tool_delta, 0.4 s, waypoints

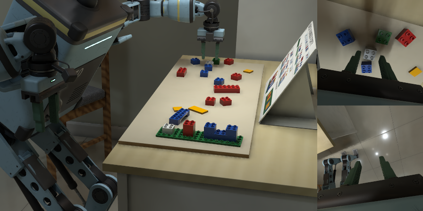R -258 466 1089, -1 100 1, -39 0 -92, 46. L 225 599 2133, 0 100 0, 97 0 -24, 46. Base. Camera 1436, 0 36 93, 100 0 0

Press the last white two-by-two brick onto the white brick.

R500500500 L498499522500499501500 B500500500
